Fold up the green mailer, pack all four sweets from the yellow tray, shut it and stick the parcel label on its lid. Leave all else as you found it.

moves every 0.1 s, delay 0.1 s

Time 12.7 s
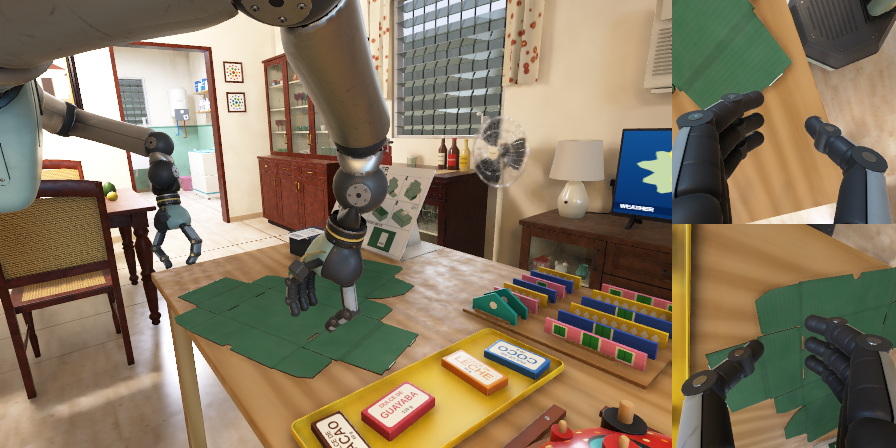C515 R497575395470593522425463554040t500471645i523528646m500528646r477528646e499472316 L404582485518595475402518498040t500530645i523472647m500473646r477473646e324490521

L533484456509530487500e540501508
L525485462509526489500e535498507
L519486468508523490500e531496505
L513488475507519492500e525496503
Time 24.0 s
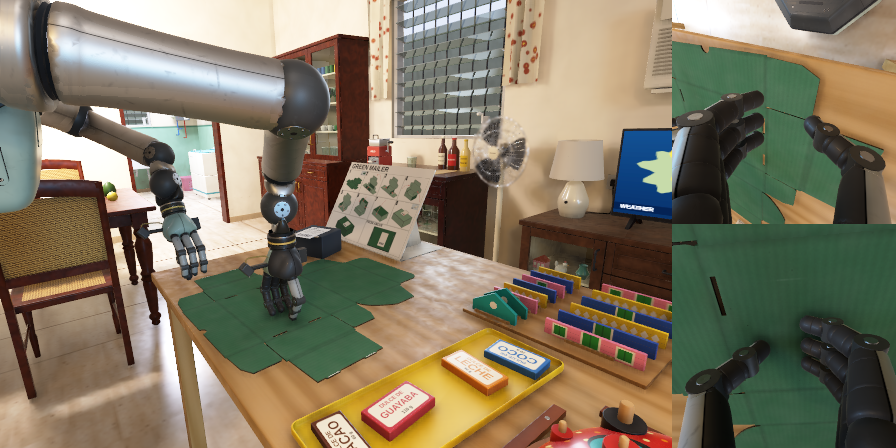C515 R476598444500600500437500577029t500477643i523524645m500524645r477524645e492492381 L411588475527590466443543570039t500529645i523472647m500473646r477473646e329491522

L500525499505500504500
L506518493505500504500
L509510488506500505500
L511503486509500507500e543505503
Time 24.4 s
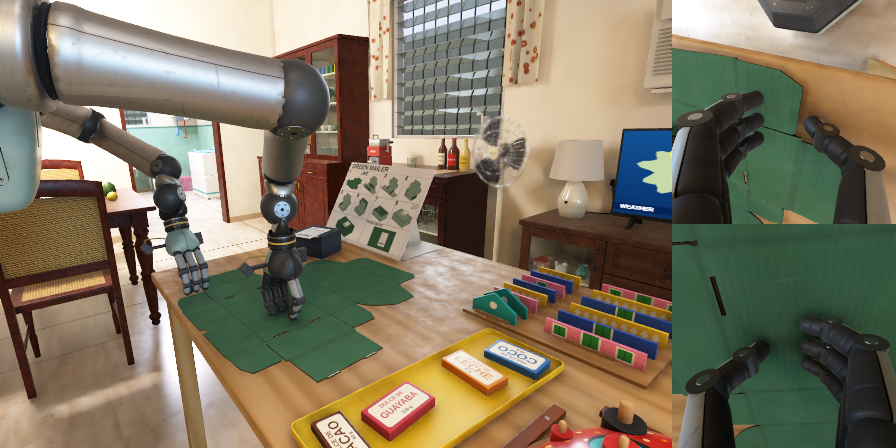C515 R476598444500600501437500577029t500477643i523524645m500524645r477524645e492492381 L413596473522594473441534573038t500528645i523472647m500473646r477473646e338495522

L513501483513500511500t500502500e564504501
L514498483516500514500
L515494482516500514500
L516490482515500511500t500497500e581492481
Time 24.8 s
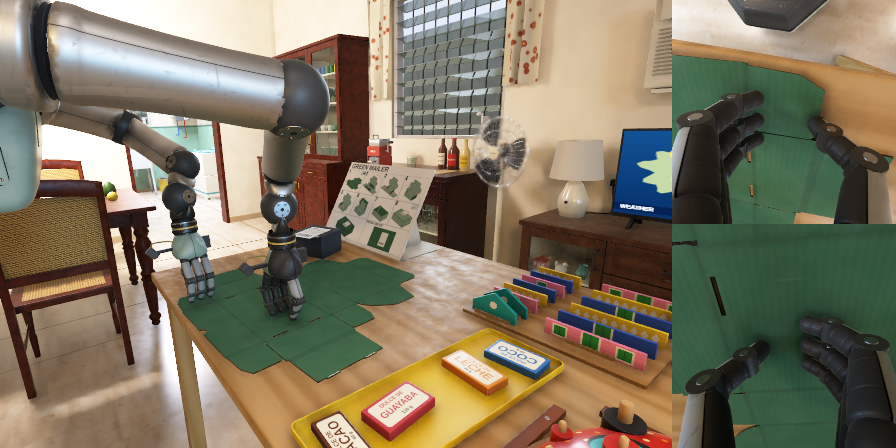C515 R476598444500600500437500577030t500476643i523524645m500524645r477524645e492492381 L417596467504600494437507578044t500535645i523472647m500473646r477473646e369496520

L515487483511500507500
L513486484504500503500
L512487485496500497500
L511488486489500492500
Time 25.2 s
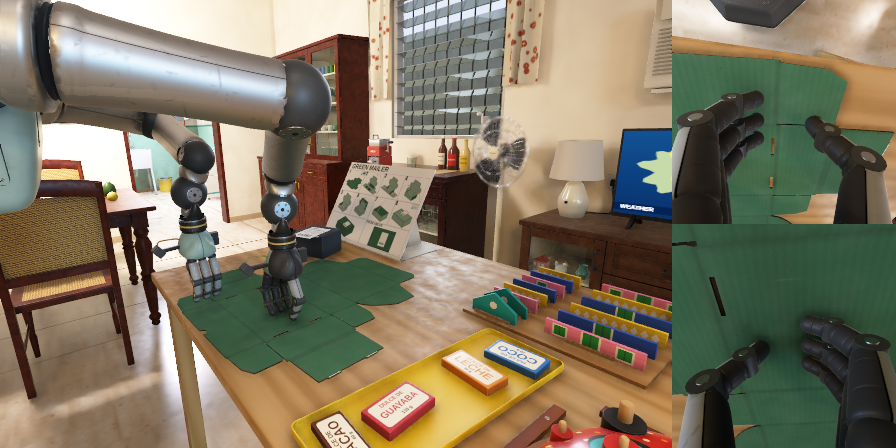C515 R476598444500600501437499577030t500477643i523525645m500525645r477525645e492492381 L423591460499600501437499578040t500530645i523472647m500473646r477473646e385493515

L511488485483500486500
L511490485479500483500
L511492486477500481500
L511497486478500481500
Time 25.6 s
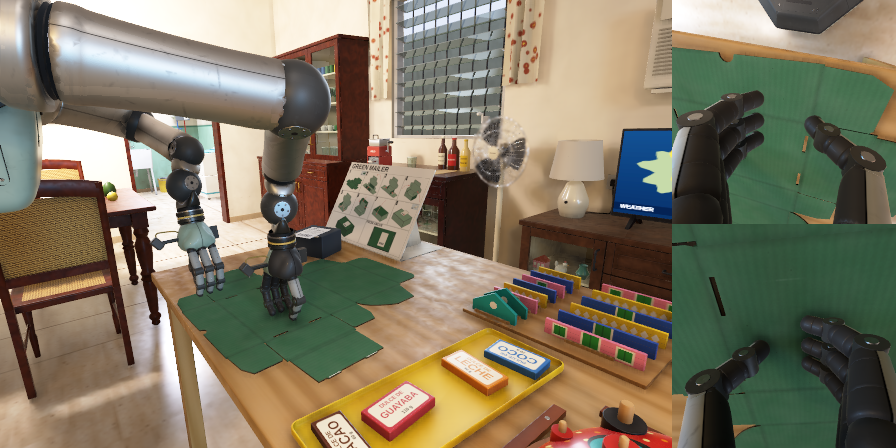C515 R476598444500600501437500577030t500477643i523524645m500525645r477525645e492492381 L428586453521594472441535573040t500530645i523472647m500473646r477473646e362496521

L511504487481500483500e454514501
L510510489485500486500
L508514491489500490500
L506513494493500494500
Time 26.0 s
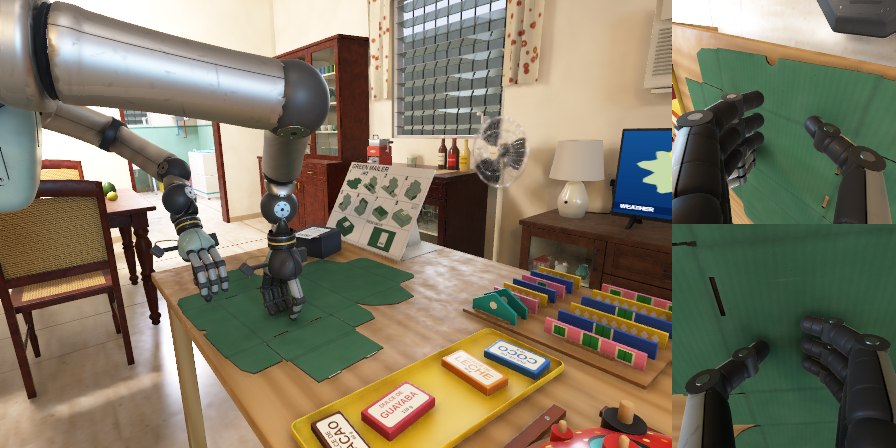C515 R476598444500600500437500577030t500477643i523524645m500525645r477525645e492492381 L433589448538579453450561562040t500530645i523472647m500473646r477473646e348502521

L504510495496500497500
L502505497
L500503498
L501495501
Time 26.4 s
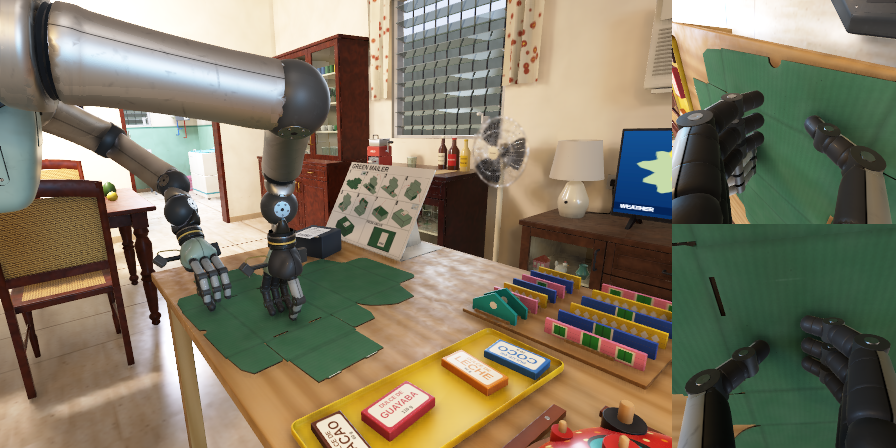C515 R476598444500600500437500577030t500477643i523524645m500525645r477525645e492492381 L434592446540576450452564559040t500530645i523472647m500473646r477473646e348505520

L502481505
L506470514501500500500
L513467526502500501500
L515472528502500502500
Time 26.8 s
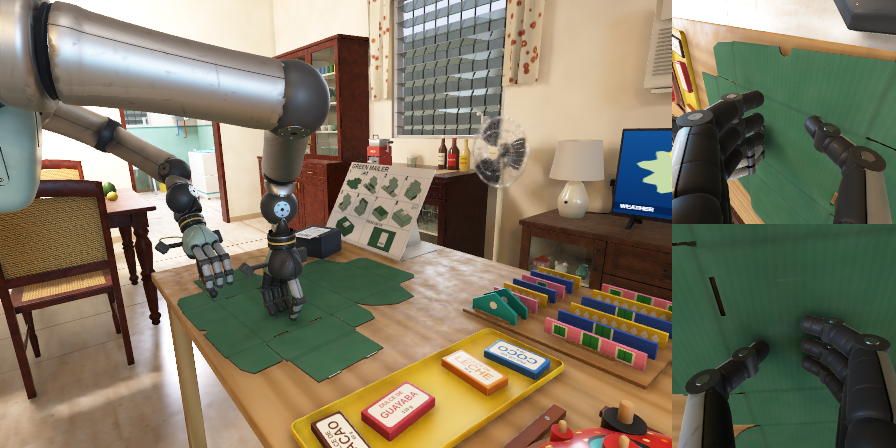C515 R476598444500600500437500577030t500477643i523524645m500525645r477525645e492492381 L437581453540577451452564560040t500530645i523472647m500473646r477473646e346499522

L509486515
L503496503501500501500
hold
hold
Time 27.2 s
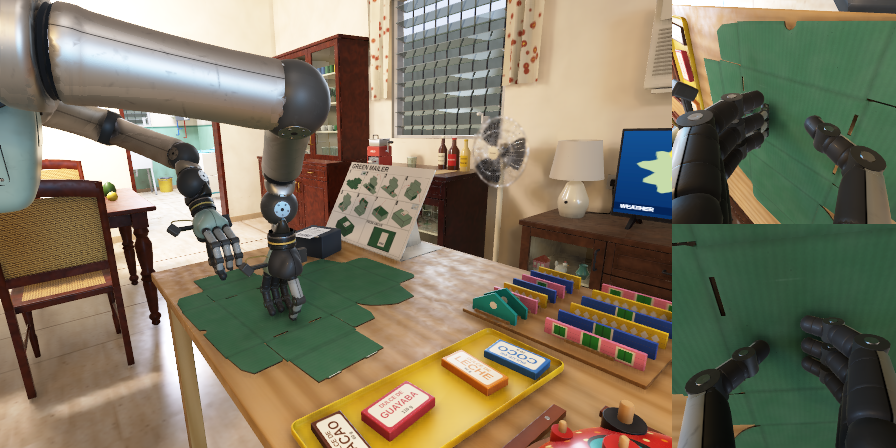C515 R476598444500600500437500577030t500477643i523524645m500525645r477525645e492492381 L439578457539579452451562561040t500530645i523472647m500473646r477473646e347496523

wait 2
L501500498
hold
L501500499
hold
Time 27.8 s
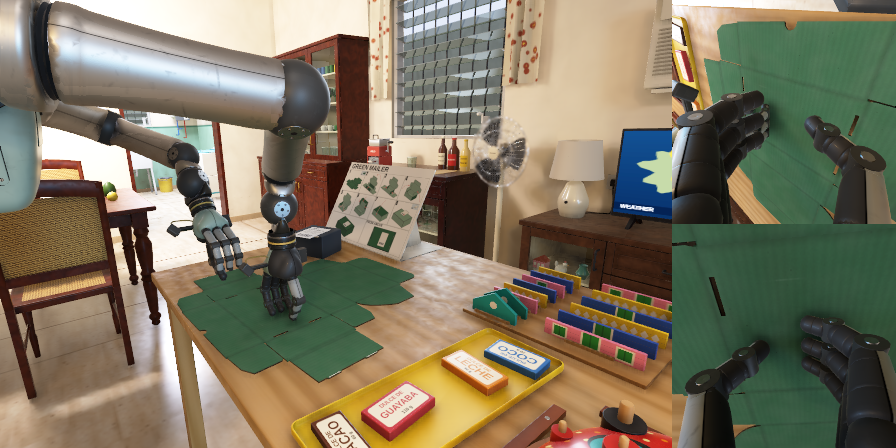C515 R476598444500600500437500577030t500477643i523524645m500525645r477525645e492492381 L439578457539579452451562561040t500530645i523472647m500473646r477473646e348496523

hold
L480505511501500501500e481493501
L459509523e461490499
L450510528502500501500e450488497
L452511527502500502500
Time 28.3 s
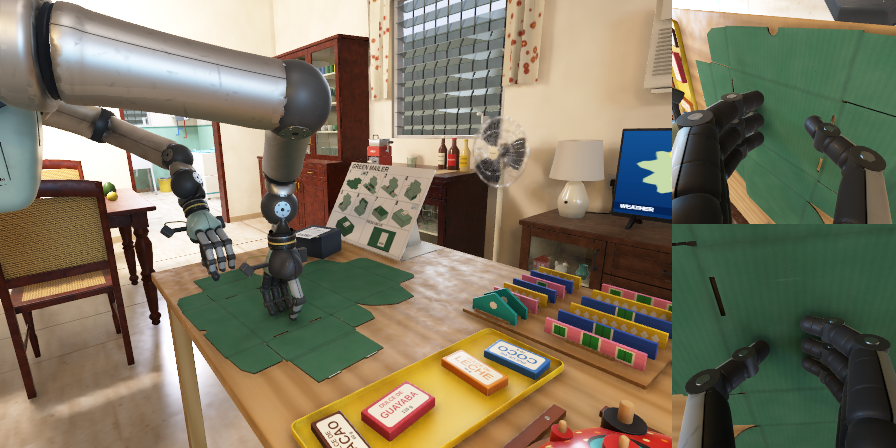C515 R476598444500600500437500577030t500477643i523524645m500525645r477525645e492492381 L428581464538580453450561562040t500530645i523472647m500473646r477473646e334493522

L459511523502500502500
L467512518
L480517510501500501500
L492522504
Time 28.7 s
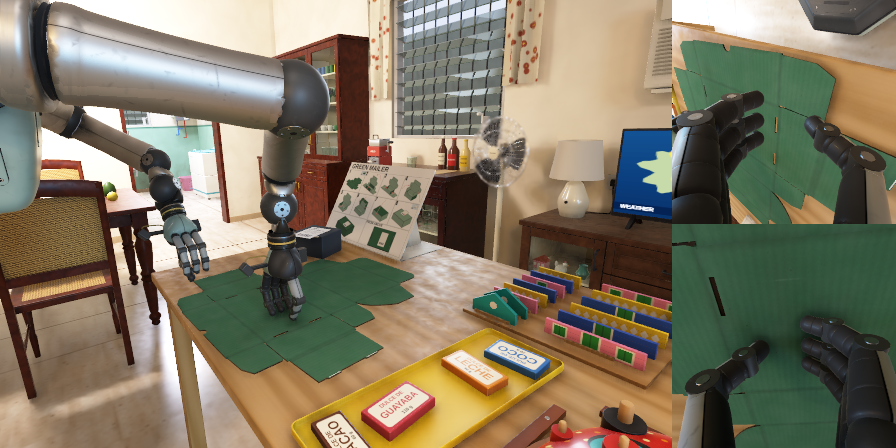C515 R476598444500600500437500577030t500476643i523524645m500524645r477524645e492492381 L412586474537581455449558563040t500530645i523472647m500473646r477473646e321491520

L500520499
L502515497
L503510497
L503507496
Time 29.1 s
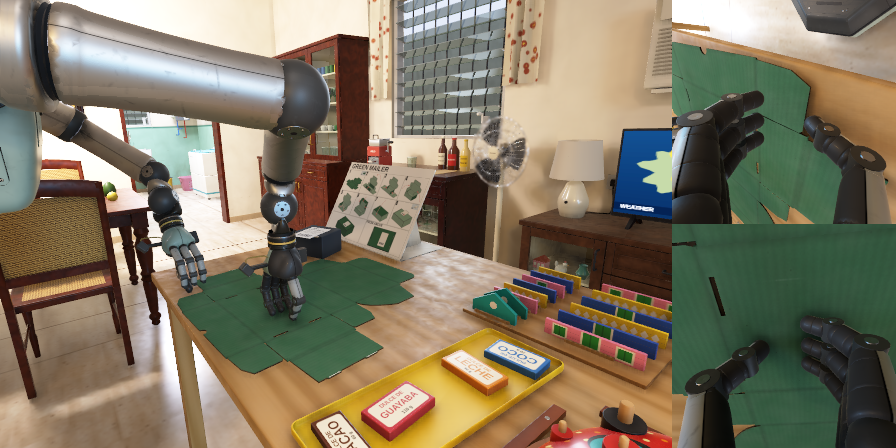C515 R476598444500600500437500577030t500476643i523524645m500524645r477524645e492492381 L411594473537582455449558563040t500530645i523472647m500473646r477473646e324494520

L504504494
L506502491
L508501490t500504501
L508501490
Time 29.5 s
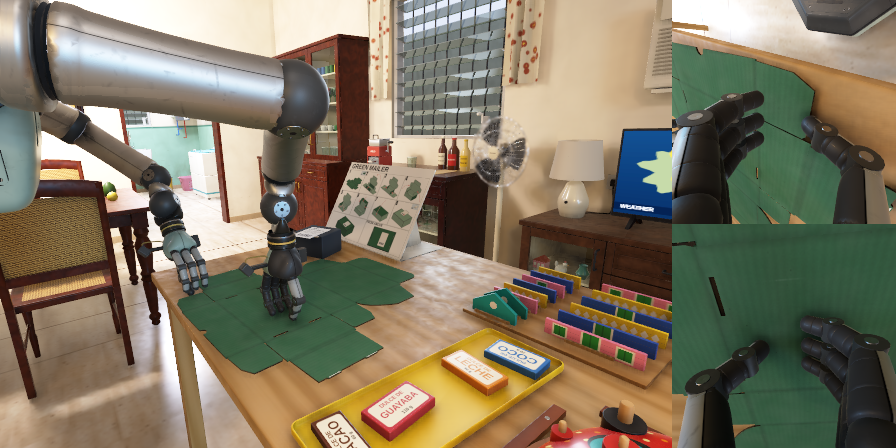C515 R476598444500600500437500577030t500476643i523524645m500524645r477524645e492492381 L413595472536582456448557564037t500528644i523472647m500473646r477473646e326495520

L507502491t500503501
hold
hold
hold
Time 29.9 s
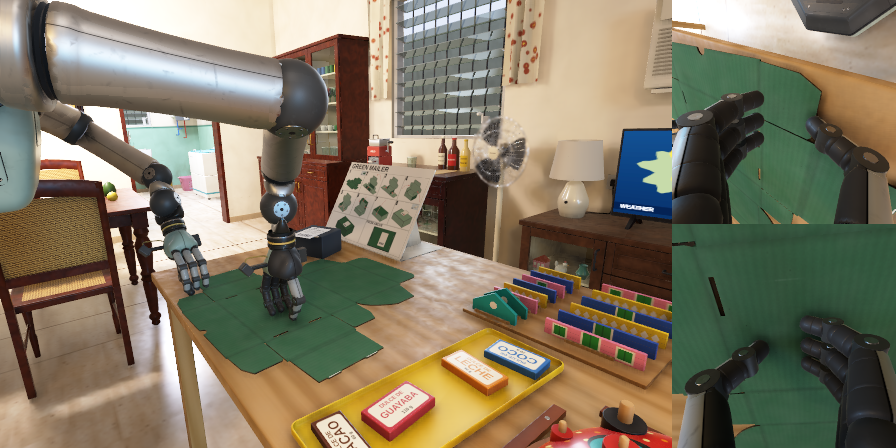C515 R476598444500600500437500577030t500476643i523524645m500524645r477524645e492492381 L414594471536583457447556564041t500531644i523472647m500473646r477473646e327495520

L504504495t500499502
L503503495
L503500495
L504497495t500499502
L504494495
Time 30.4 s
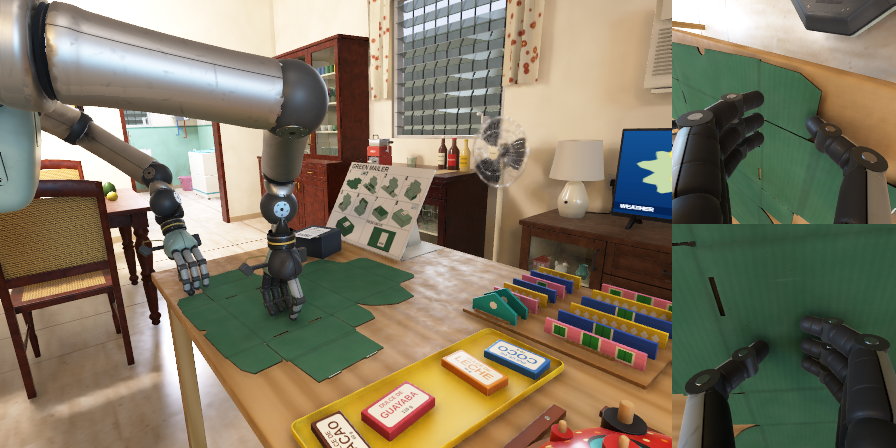C515 R476598444500600500437500577030t500476643i523524645m500524645r477524645e492492381 L414594471536583457448556564042t500532645i523472647m500473646r477473646e327495520

L504490495t500496500
L504486494
L505483493t500492499
L507483492t500490498
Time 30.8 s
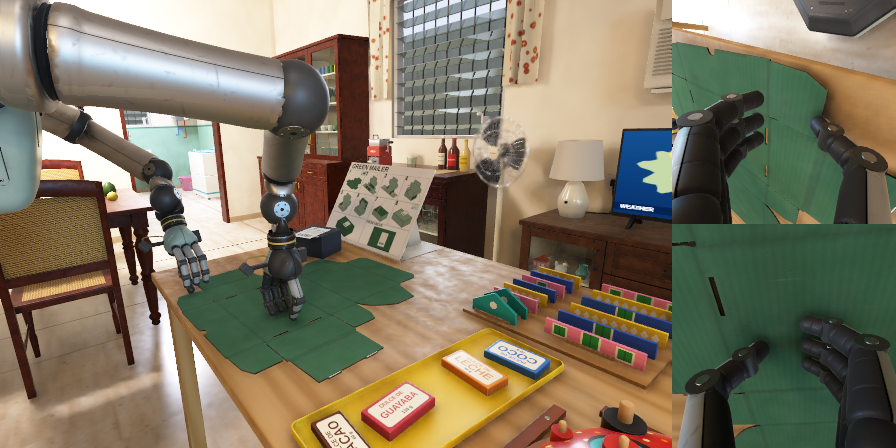C515 R476598444500600500437500577031t500476643i523524645m500524645r477525645e492492381 L414590469536582456448557564044t500535647i523472647m500473646r477473646e326493520

L507485492t500495499e504494502
L506487492t500500499
L505488494
L499489500504500503500
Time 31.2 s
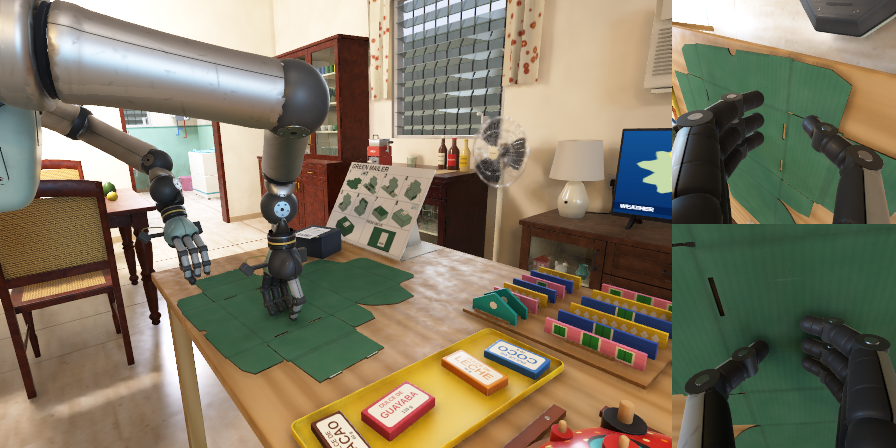C515 R476598444500600500437500577031t500476643i523524645m500525645r477525645e492492381 L417583466536582455448558563038t500528645i523472647m500473646r477473646e328491521

L494491508507500506500
L489502513507501506500
L486514515506500505500
L487524513506500505500
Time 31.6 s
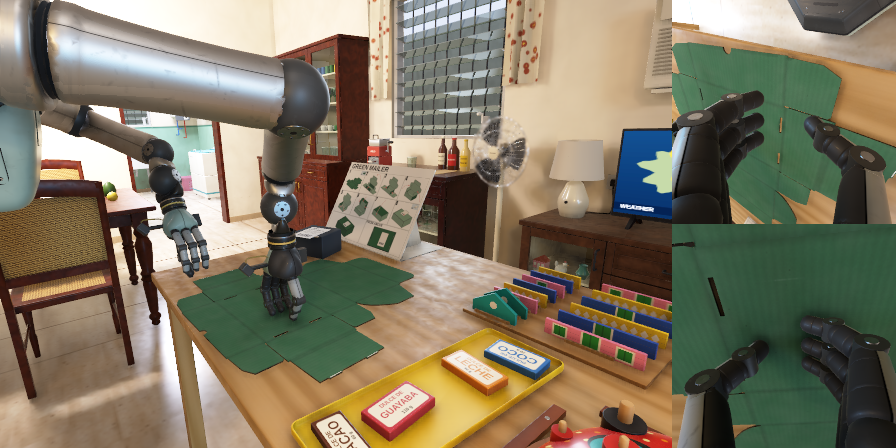C515 R476598444500600500437500577031t500476643i523525645m500525645r477525645e492492381 L414583471530588463445548568039t500529645i523472647m500473646r477473646e328490521

L492528509505500505500
L499527502505500504500
L504522495505500504500
L507513490505500504500
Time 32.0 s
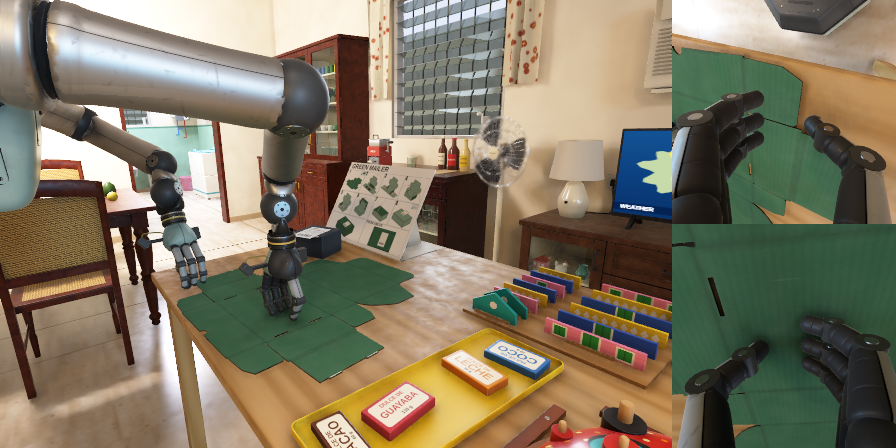C515 R476598444500600500437500577031t500476643i523524645m500525645r477525645e492492381 L411594474525592470442539571039t500530645i523472647m500473646r477473646e334495522

L510505487507500506500e537506503
L513502483511500510500e558506502
L515500482515500513500t500502501e576506497
L515496483517500514500e584504489
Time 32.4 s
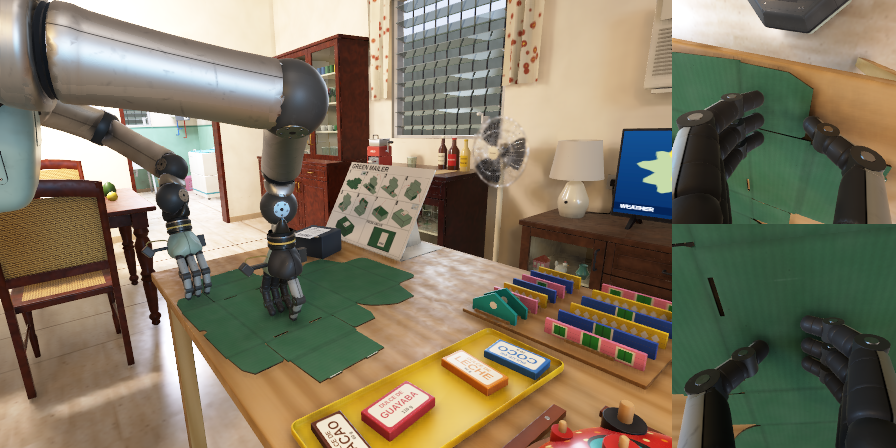C515 R476598444500600500437500577031t500476643i523524645m500525645r477525645e492492381 L415597469513598482438522576039t500530645i523472647m500473646r477473646e356497522

L515492482516500512500e585495482
L516488481512500509500t500494499
L514486483508500506500t500494499
L512487485500500499500
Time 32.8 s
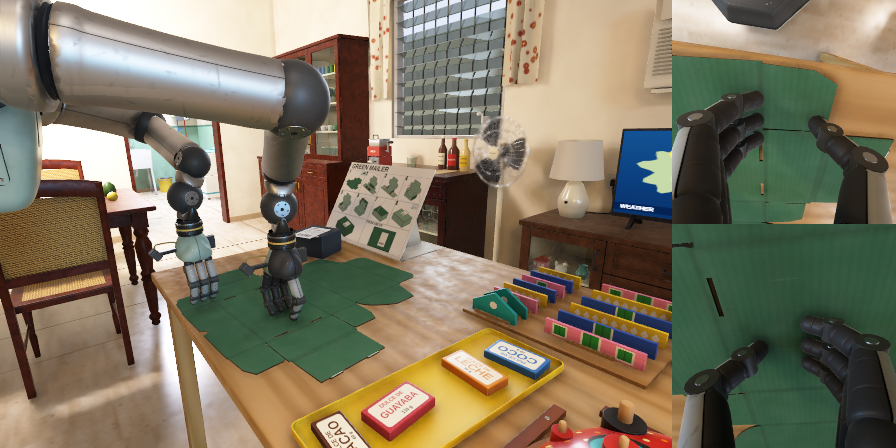C515 R476598444500600500437500577032t500476643i523525645m500525645r477525645e492492381 L421594462498600503437496578041t500532645i523472647m500473646r477473646e385495514

L512487485492500493500
L511488486485500488500
L511489486480500484500
L511491486478500482500
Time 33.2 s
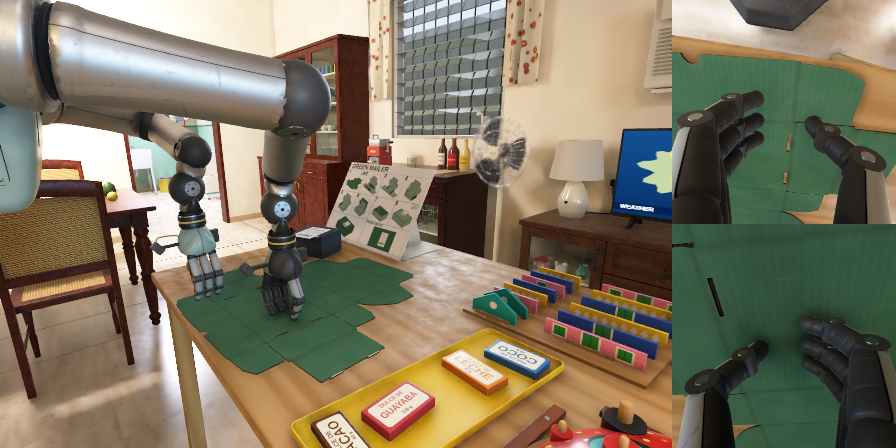C515 R476598444500600500437500577032t500476643i523525645m500525645r477525645e492492381 L426588455510599488438515577039t500530645i523472647m500473646r477473646e372496519

L511495486477501481500
L511502487479501482500e447513503
L510508489483500485500
L509512490487500488500
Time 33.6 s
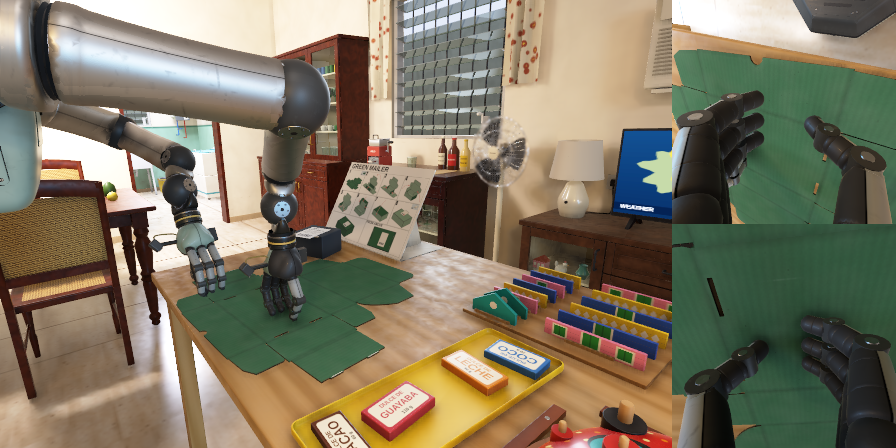C515 R476598444500600500437500577032t500475644i523525645m500525645r477525645e492492381 L431587449532585459447552566039t500530645i523472647m500473646r477473646e351501521

L507514492491500492500
L504511494495499496500
L503507496
L502504498500500499500
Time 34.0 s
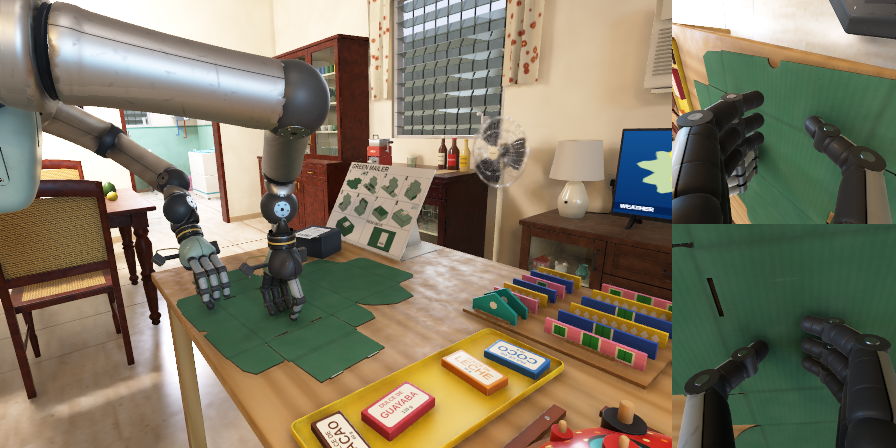C515 R476598444500600500437500577032t500475644i523525645m500525645r477525645e492492381 L434591446540577450451564559039t500530645i523472647m500473646r477473646e348506520

L500500499
L500487503
L504474510
L511467522501500501500
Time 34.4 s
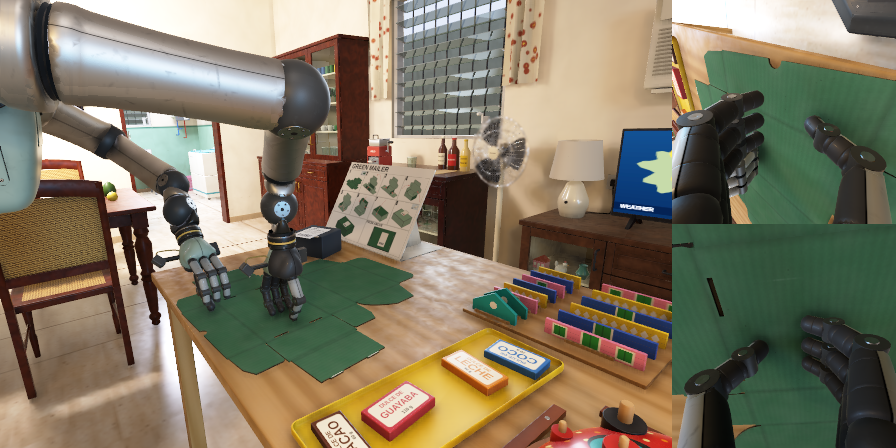C515 R476598444500600500437500577032t500475644i523525645m500525645r477525645e492492381 L434588447541576450452565559039t500530645i523472647m500473646r477473646e347503521

L515468529502500503500
L512480521502500502500
L505493506
hold
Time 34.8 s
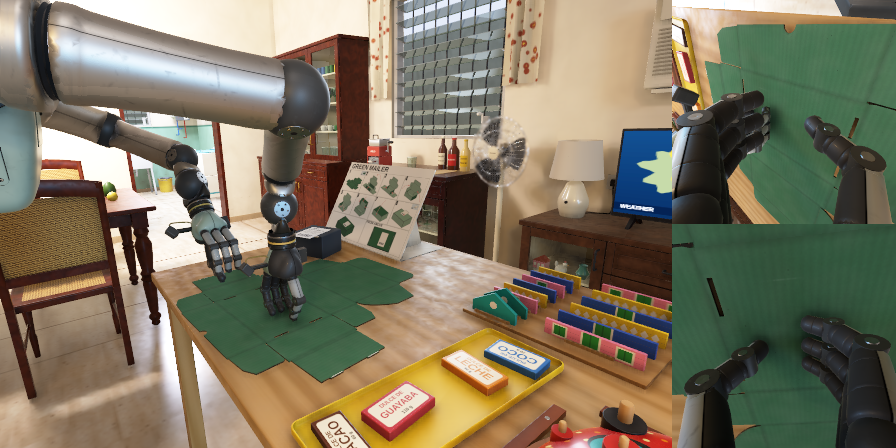C515 R476598444500600500437500577032t500475644i523525645m500525645r477525645e492492381 L439578456539578452451562561039t500530645i523472647m500473646r477473646e347497522

L500499499
hold
hold
L480505511501500501500e482493501
L460510522502499502500
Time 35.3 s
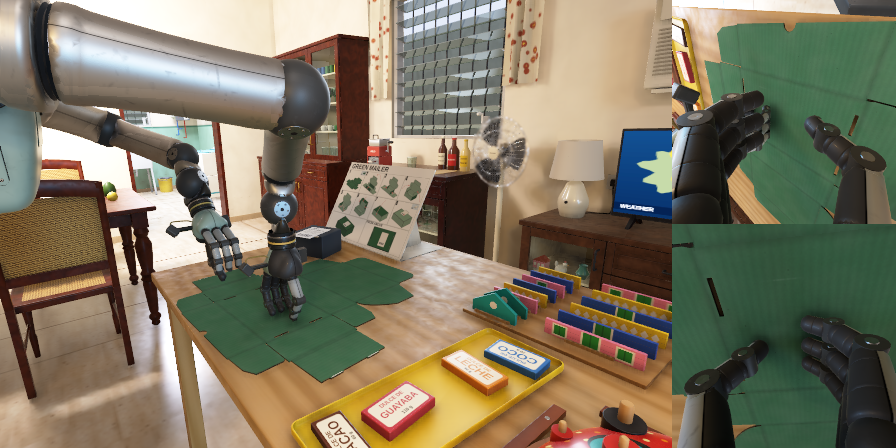C515 R476598444500600500437500577032t500476643i523525645m500525645r477525645e492492381 L438578457539578452451562561039t500530645i523472647m500473646r477473646e344496523

L451510527502499501500
L451511527502500502500
L458511523
L467512517501500502500
